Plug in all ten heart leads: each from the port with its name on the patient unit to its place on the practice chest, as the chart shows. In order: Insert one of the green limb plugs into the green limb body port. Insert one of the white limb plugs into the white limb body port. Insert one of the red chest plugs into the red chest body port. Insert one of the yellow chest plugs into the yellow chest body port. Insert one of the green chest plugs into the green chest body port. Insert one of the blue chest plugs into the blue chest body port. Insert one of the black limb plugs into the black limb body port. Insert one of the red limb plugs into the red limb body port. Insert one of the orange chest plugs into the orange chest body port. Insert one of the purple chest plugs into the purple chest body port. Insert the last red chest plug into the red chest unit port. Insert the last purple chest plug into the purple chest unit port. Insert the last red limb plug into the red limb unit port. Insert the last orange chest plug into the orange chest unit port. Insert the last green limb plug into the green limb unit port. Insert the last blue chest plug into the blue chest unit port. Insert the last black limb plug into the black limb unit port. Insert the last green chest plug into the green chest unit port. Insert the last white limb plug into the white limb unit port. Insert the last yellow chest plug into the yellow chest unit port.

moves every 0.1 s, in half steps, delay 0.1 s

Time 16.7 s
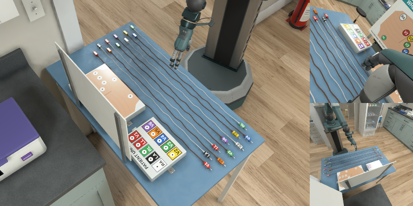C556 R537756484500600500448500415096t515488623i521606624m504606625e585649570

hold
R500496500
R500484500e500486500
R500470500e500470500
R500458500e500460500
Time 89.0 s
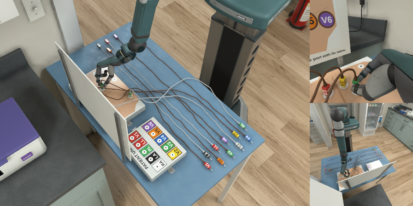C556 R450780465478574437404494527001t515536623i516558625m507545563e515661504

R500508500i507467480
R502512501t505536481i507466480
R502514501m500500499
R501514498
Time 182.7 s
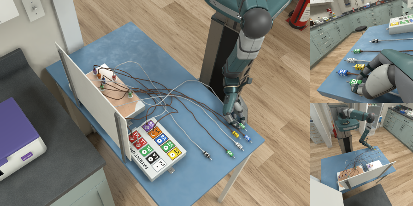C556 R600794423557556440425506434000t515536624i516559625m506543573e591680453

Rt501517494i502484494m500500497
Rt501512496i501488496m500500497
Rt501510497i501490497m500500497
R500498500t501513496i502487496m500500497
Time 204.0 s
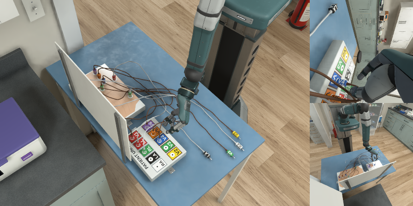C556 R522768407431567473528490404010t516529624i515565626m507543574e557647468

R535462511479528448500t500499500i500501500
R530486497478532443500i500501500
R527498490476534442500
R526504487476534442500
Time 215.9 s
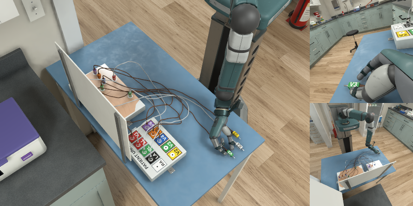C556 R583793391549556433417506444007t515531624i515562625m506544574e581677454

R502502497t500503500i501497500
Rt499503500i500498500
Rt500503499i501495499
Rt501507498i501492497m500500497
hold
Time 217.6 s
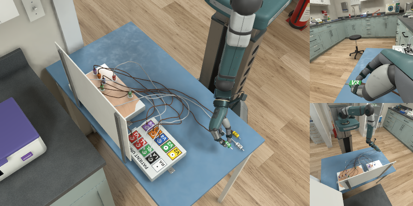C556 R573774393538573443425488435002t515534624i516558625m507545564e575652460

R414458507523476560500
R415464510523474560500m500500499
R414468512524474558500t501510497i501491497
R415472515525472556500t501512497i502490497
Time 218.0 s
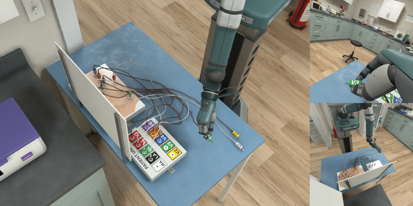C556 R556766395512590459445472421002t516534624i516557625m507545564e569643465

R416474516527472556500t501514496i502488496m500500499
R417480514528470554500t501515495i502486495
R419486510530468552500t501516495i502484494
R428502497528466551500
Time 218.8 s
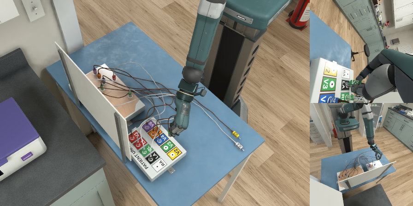C556 R523765396453587486509488401001t516535624i516557625m507545563e559643469

R497550489t501513496i502487495
R502526501
R503508502t501511496i502489496
Rt500507498i501493498
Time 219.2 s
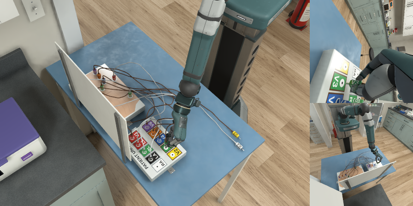C556 R521776392448584486516494402002t516534624i516557625m507545563e557654465

Rt500506498i501495498
R500500500i501494498
hold
R500504500499498502500t500508498i501493498
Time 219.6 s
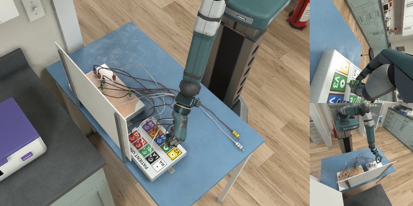C556 R521777392448584486516494402002t516534624i516558625m507545563e557654465

R500510500501498503500i501492497
R500512500t501509497i502491497
R500512500
R499510502t501515495i502486495m500500501
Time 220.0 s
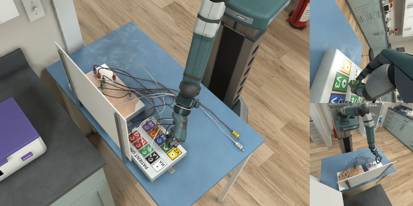C556 R521779392447584486517494402002t516534624i516557625m507545563e557656464

R499508502497500501500t502518494i503483493
R501510503496502500500i503482493
R501514503496502500500t503521492i504478491
R500516504498502499500t503526489i503473487m500500499
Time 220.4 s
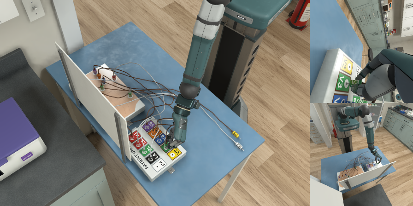C556 R521780392447583484516492402001t515536624i518557625m507545563e557658464

R500516504t504530486i505469483
R500516504t505533484i507466481
R500518504t507536481i508463478
R500520504
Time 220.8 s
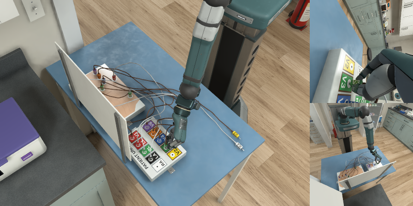C556 R521781392447583483516490402000t514536623i516557625m507545563e557659464

R498522503
R498520503
hold
hold
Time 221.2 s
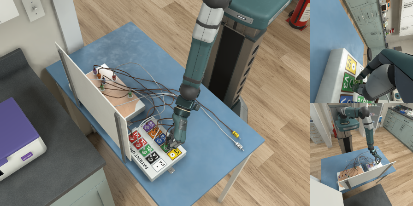C556 R521783392447583483516490402000t514537623i516558625m507545563e556660463

R498508503t505527488i506471485
R498500503t502510497i502489496
R498500503t500499500i500501500
Rt500497500i500503500
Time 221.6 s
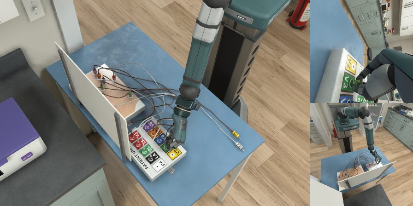C556 R521782392447583484516491402000t514537623i516558626m507545563e556660464

R498500503t500495500i500504500
R501496503t500493500i499504499m500499505
R510478503t500495501m500499504
R520454509500498500500m500499508
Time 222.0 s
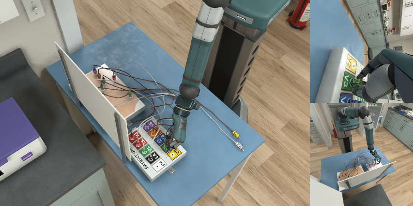C556 R521782393447583484516491402007t514532623i516563626m507545563e556659464

R526428522500498500500t501499501
R531412534498500499500i500499500
R543410542493506489500m499500502
R557420541488514477500t500499500i500500501m499500502
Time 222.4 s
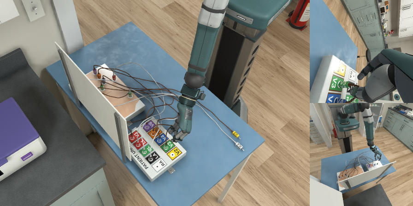C556 R526768397448583483517490402010t515529624i515565625m507543571e560644468

R569450529483524462500
R575480519477530452500m500500502
R576502513476532446500m500500502
R576510510476532446500i500500499
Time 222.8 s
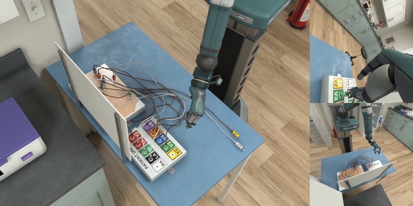C556 R544757404472593477492473404011t515528624i515566626m506543573e568632473

R574516509477530445500
R573520510477530445500
R572524512478528443500
R571526514479528441500
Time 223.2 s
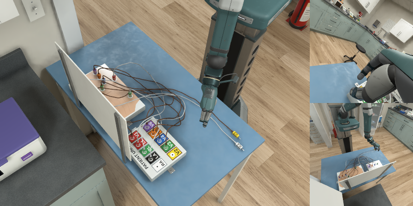C556 R559760406500594465462468413011t515528624i515565625m506543574e571634470

R570532516481526442500
R569538513482526440500
R570552507483524439500
R567566500486522441500
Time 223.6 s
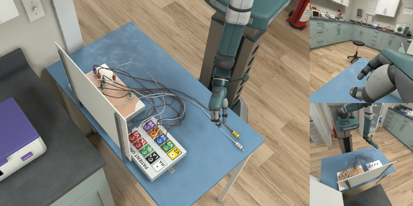C556 R577767409534577447430483430011t515528624i515565625m506543574e578648461

R556580484489516452500
R542586472491510464500
R530574473495506476500
R518552481497504485500
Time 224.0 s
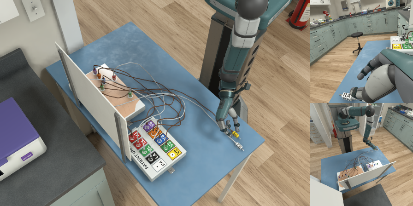C556 R588782405550560437421501439011t515528624i515565625m506543574e583664455

R508526491
R501508498
hold
hold
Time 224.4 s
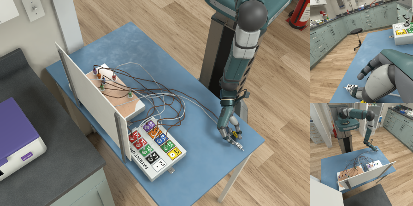C556 R591789402553556436420506440011t515528624i515565625m506543574e585672454

R506510494500498500500t500503500i500498500
R513522487t501508498i501494498m500500498
R513522487500496500500t500503500i500498500m500501500
R509516489t501507498i501494498m500500498
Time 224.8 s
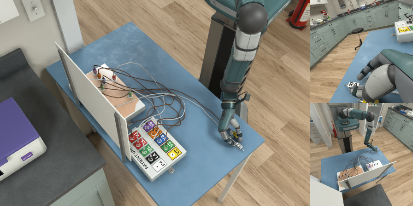C556 R593792401554556437421506439005t515532624i516562624m506543573e586675454

R504510493t500501501i500500501m500500501
R501504498t500502501i500499501m500500501
Rt500499500i500501500
R500500500t501507497i501494498m500500498
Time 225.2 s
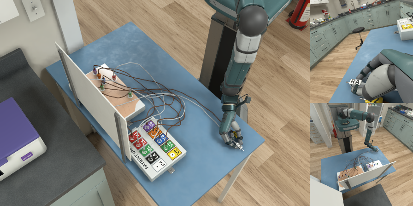C556 R594794399554556437422506438003t515534624i516561625m506543574e587677453

Rt501513494i502488495m500500497
Rt501509497i501492498
Rt500503499i500496499m500500497
R500500500m500500497
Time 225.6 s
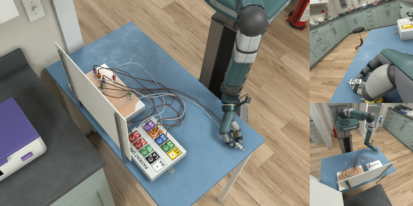C556 R594794399554556437422506438001t516536623i516560624m506544571e587677453

Rm500500497
Rm500500497
R500496500
R498476503502498504500m500500497
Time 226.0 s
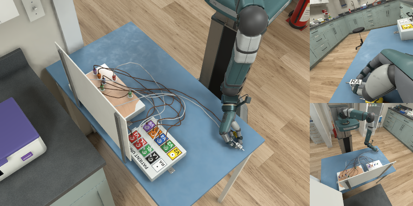C556 R594794399554556437422506438001t516536623i516560624m506544568e587677453

R492450505501496510500
R481422500502494520500m500500497
R465406493505490531500
R440416476510486546500t500506499i501494498m500501498
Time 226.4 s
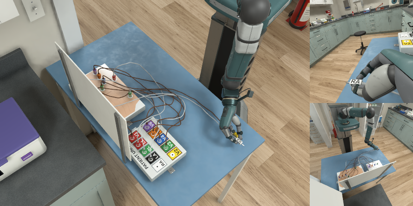C556 R590781400550563440424498435001t516536623i516560624m506544565e585666455

R416434462513482557500t500508498i501492497
R401452455516480560500t501506499i501494498m500501499
R394464459518478560500t501505499i501495499
R390468463518478560500t501507498i501494498
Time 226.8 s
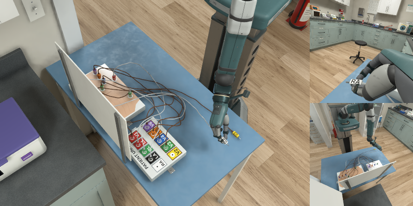C556 R571769392526584453439476424002t515536623i516559624m507545563e577648461

R387470468519478558500t500509497i501492497
R384472473523478555500t501511496i502490496
R385474478524476554500t501512496i502488496
R384476480524474554500t501514495i502487495
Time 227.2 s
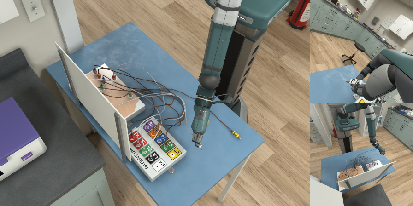C556 R545763386494595469466469411001t516536623i516559624m507545563e568644466

R384484480525472552500
R390498474528470551500i502486495
R401516467528466551500
R431548455525466545500
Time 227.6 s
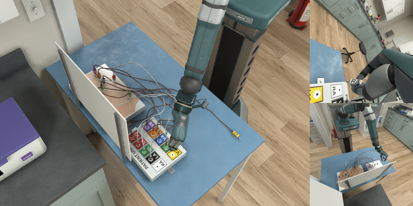C556 R517762379458589484502483401001t515536623i516559624m507545563e558649467

R461572452519470535500
R484572468509482519500
R497556489
R504530500
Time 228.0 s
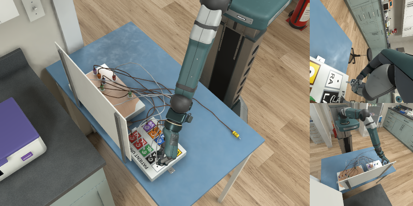C556 R511776372446583485518494402001t515536623i516559624m507545563e556666462

Rt501511496i502489496
Rt501506498i501494498
Rt500504499i500496499
R500500500t501506498i501494498
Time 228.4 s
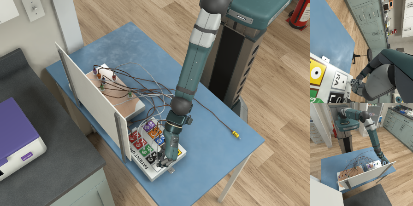C556 R512777372446583485518494402001t516536623i516559624m507545563e556667462

R500504500502498501500t501513496i502488496m500500501
R501510498506496501500t501515495i502485495
R501512498t501515495
R500512500t501515495m500500499
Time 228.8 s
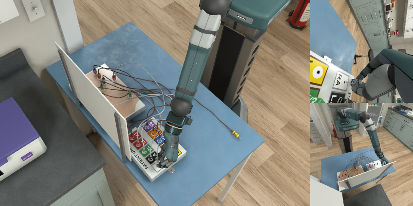C556 R512779372446583486520496402000t515536623i516559624m507545563e556669462

R499510502497500501500i503485494
R499508502496502500500
R499512502494504499500t502517494i503483493
R501514503494504499500t503521491i504479491
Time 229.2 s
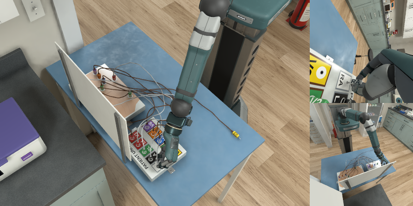C556 R512780372446582485519494402000t515536623i516559624m507545562e556670462

R500516504497502498500t504527488i504474488
R498516503498502499500t505530485i506471485
R500518504t506533483i507468482
R500520504t507534482i507466480
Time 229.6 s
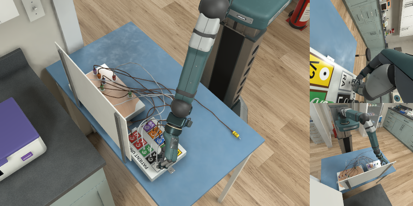C556 R512781373446582483517490402000t514538623i516559624m507545562e556672461

R500522504
R498524503
R498522503
hold
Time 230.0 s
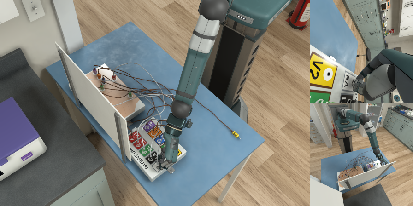C556 R512783372446582482517490402000t514538623i516559624m507545562e556673461

hold
R498508503t504519492i504480491
R498500503t500502500i500498500
R498500503t499498500i499502500
R500502504t499497500i498503500
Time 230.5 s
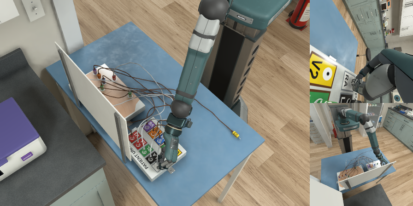C556 R512782373446582483517491402000t514537623i517561625m507545562e556672461

Ri499501499
R499496502t500498500
R509476505500498500500
R522452510
